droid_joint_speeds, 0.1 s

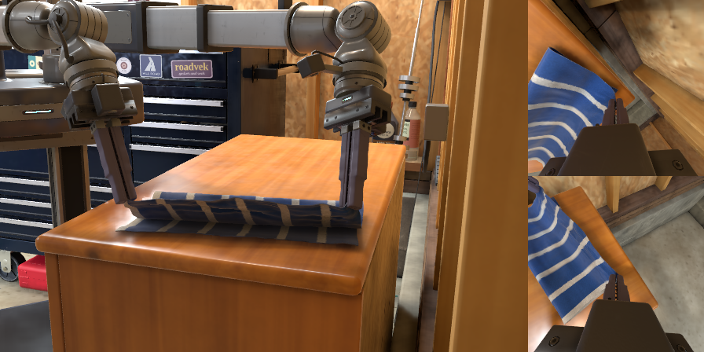R joints -33 34 61 -13 -62 27, 587 120 786, 50 9 -86, 16 -99 -1, 2. L joints 24 116 140 30 -76 71, 749 356 790, 42 -34 -84, 91 23 36, 2. Torso joints 501. Camera 1293 -59 989, -85 46 -24, 47 88 1

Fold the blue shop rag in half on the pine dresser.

[0.16, 0.071, 0.071, 0.36, -0.54, -0.30, 1.00, -0.19, 0.069, 0.069, -0.54, -0.41, 0.32, 1.00, 0.000]
